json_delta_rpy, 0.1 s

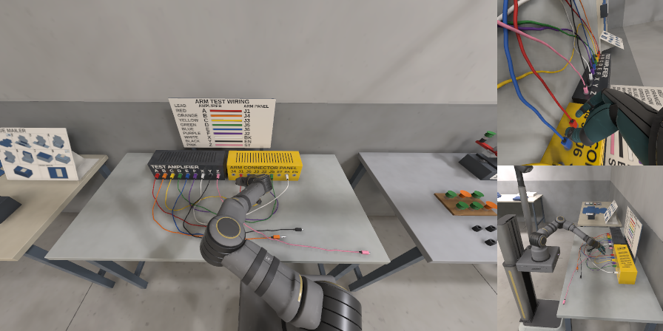R 583 195 86, 61 -14 -78, 23 97 1, 13, tips 14 21 104, 13 57 105, 6 36 59. Base. Camera 21 162 760, 71 2 -70, 3 -100 0

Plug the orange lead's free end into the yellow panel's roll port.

{"arm": {"position": {"x": -12.6, "y": -6.3, "z": -1.1}, "rotation": {"roll": 0.0, "pitch": 0.1, "yaw": -3.8}, "grip": 0.17}}
